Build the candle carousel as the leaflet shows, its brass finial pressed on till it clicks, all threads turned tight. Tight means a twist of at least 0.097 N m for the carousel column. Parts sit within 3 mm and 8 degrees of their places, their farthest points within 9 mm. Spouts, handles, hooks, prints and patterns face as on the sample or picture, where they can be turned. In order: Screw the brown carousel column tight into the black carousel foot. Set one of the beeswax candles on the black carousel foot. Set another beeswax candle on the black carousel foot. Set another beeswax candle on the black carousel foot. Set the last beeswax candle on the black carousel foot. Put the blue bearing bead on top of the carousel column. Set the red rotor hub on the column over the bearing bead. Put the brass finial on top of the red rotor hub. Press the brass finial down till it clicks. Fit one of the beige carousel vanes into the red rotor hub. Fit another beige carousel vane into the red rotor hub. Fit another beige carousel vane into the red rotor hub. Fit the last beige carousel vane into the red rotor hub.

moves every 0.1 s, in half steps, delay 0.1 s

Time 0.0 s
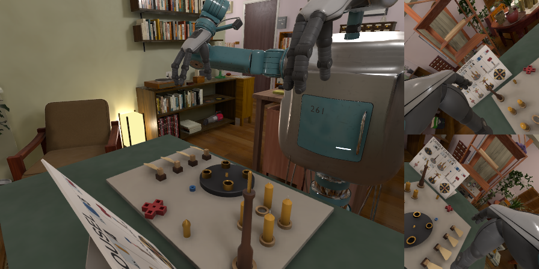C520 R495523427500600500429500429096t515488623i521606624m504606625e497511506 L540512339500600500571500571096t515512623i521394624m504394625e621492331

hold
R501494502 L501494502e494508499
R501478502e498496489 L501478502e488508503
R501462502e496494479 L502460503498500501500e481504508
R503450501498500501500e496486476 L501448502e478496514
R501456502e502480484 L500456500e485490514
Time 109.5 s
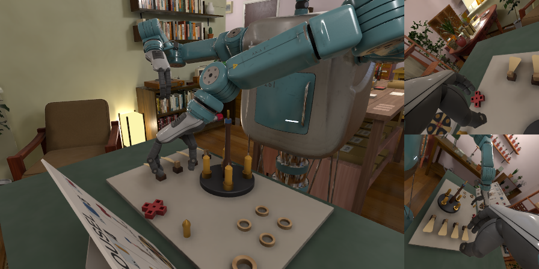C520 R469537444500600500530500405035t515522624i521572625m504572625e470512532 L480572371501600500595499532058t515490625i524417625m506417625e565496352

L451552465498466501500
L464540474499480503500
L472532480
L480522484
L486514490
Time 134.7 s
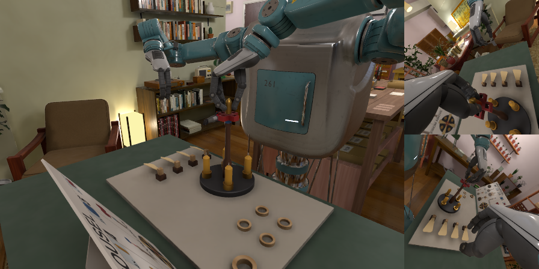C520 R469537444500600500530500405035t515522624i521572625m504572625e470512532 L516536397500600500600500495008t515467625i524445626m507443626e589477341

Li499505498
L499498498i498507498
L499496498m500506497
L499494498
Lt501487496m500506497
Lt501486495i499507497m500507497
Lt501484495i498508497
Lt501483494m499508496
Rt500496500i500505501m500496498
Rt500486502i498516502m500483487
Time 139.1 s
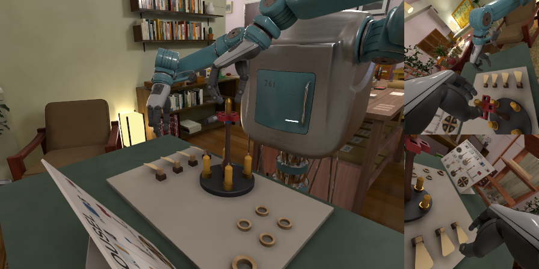C520 R468564416503600499456500410020t515522625i515571626m506544574e469534506 L516529396500600500600500495033t515478625i523429625m507430625e592472342

R502560437498554501500t501505499i501492499m500500499 L532484457m500499500
R501546451498540501500t500502500i499499500m500499500 L545496441500506500500
R501532468500524500500i499501500m500500501 L554502433500510500500
R500520481500510500500m500500501 L563508428500514500500
R500512488t500499500 L566514423500518500500e612540484
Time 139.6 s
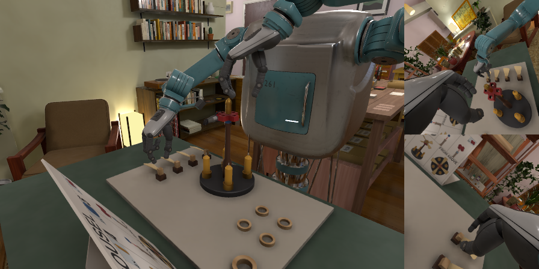C520 R468576402503600497427500432016t515525624i515568625m506543574e474543492 L527526382500600500600500490036t515479624i524428625m507428625e613478335

R501506494i500501500 L570518421500518500500
R499504498 L573520421499518498500
L571520422499520498500
R500500500 L571522422499520498500
L570524425499518498500
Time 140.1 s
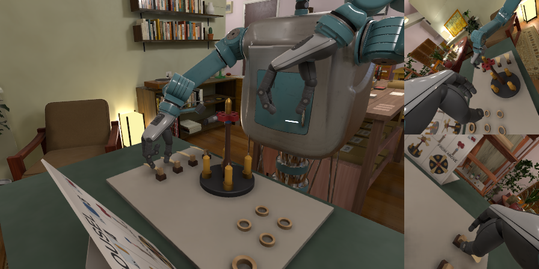C520 R468578401502600497427500432017t515524624i515569625m506544575e474544491 L545531361499600500596501474036t515479624i524428625m507428625e640491336

L566522433499516498500
L550516448499514498500
L534512464500510500500
L522510479500506500500
L513506487
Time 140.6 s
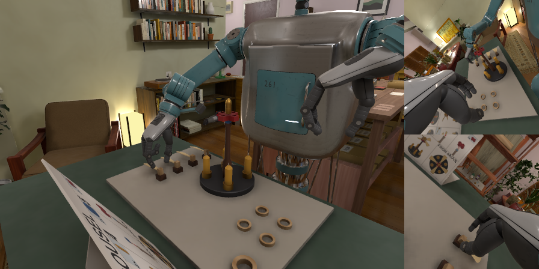C520 R468578401502600497427500432017t515524624i515569625m506544575e474544491 L559536346499600500593501462036t515479624i524428625m507428625e651496340

L507502493
L504502495499500498500
hold
L500500500
hold
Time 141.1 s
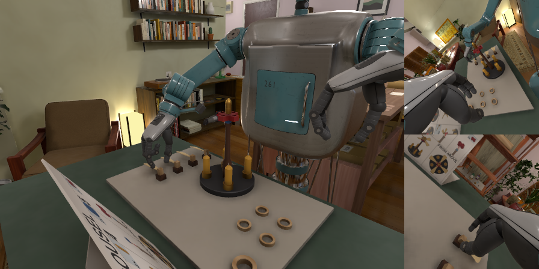C520 R468578401502600497427500432017t515524624i515569625m506544575e474544491 L560536345500600500592500462036t515479624i524428625m507428625e652496340

hold
R500514500500502500500
R500528500
R500528500
R502518499
R500512500
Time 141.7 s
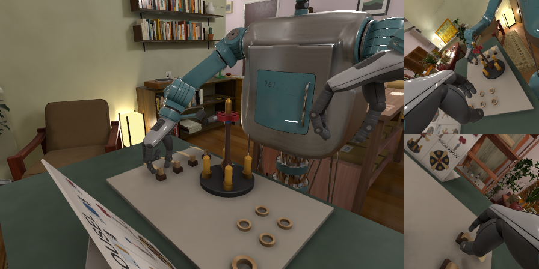C520 R468583401502600497426500432017t515524624i515569625m506544575e475546491 L560536345500600500592500462036t515479624i524428625m507428625e652496340

hold
R500502500
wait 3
Rt500503500i500497500
Rt500505500i500495500
Rt500505500i500494500
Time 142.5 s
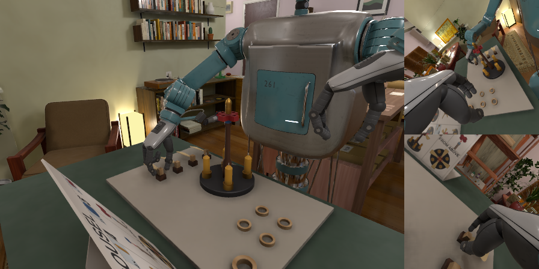C520 R468584401502600497426500432014t515527624i515567626m506543575e475546492 L560536345500600500592500462036t515479624i524428625m507428625e652496340

Rt500505500i500494500
Rt500504500i500494500
Rt500504500i501494500
Rt500504500i501494500
Rt500505500i501497500
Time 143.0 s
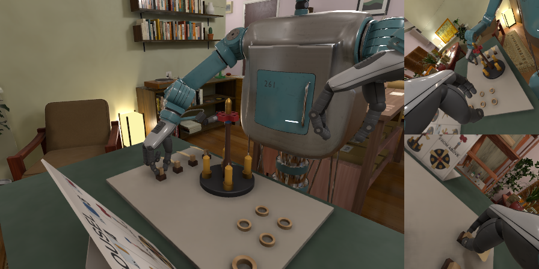C520 R468583401502600497426500432003t515533625i516559626m506543575e475546492 L560536345500600500592500462036t515479624i524428625m507428625e652496340

Rt500501500i500497499
Rt500505498i501492497m500500499
Rt501510496i502487495m500500497
Rt501513496i502485495
R500498500t501513496i502486495m500500497
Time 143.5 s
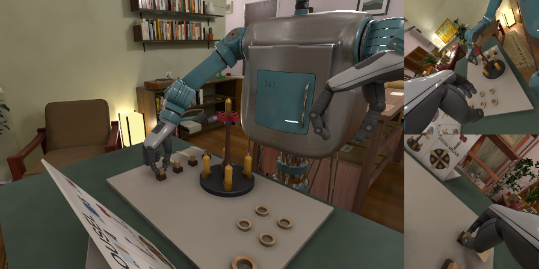C520 R468584401502600497426500432001t515534624i516557625m506544572e475546492 L560536345500600500592500462036t515479624i524428625m507428625e652496340

R500484500m500500497
R502466499500498500500m500500497
R504450499500486500500m500500497e483472499
R509440499501472502500
R521426496501452502500m500500497
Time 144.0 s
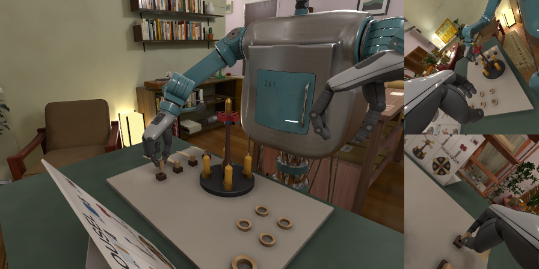C520 R469574401502600497434499425001t515534624i516557626m506544568e472541492 L560536345500600500592500462036t515479624i524428625m507428625e652496340

R537412490501436502500
R552408488500430500500m500500497
R563410487500428500500
R575416487501428502500m500500497
R581420485501430502500
